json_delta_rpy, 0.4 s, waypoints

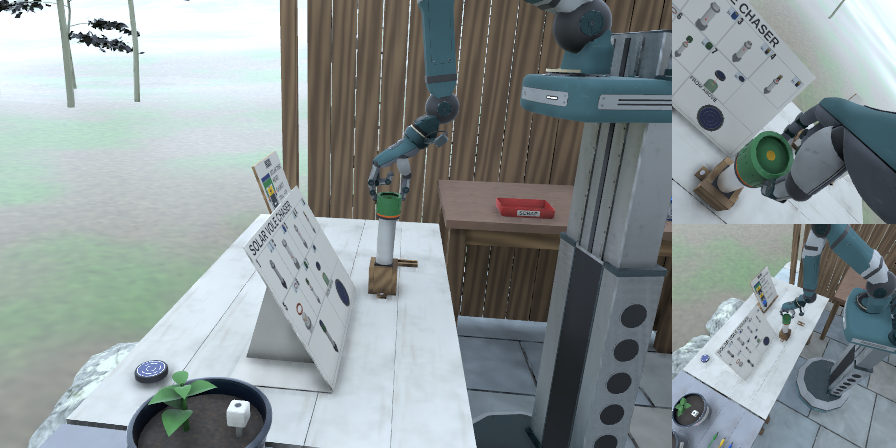R 455 -36 246, 0 0 -100, 99 -13 0, 32, tips 10 14 124, 19 78 125, 6 44 70. Base. Camera 674 1133 561, -8 -95 -31, -100 8 1

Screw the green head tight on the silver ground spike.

{"arm": {"position": {"x": 0.3, "y": -0.4, "z": 0.4}, "rotation": {"roll": 0.1, "pitch": 0.1, "yaw": 0.0}, "grip": 0.42, "thumb": {"thumb_x": 8.3, "thumb_y": -5.8, "thumb_z": -0.2}, "index": {"index_x": -6.3, "index_y": 7.7, "index_z": -0.2}, "middle": {"middle_x": 0.0, "middle_y": 0.0, "middle_z": -0.8}}}
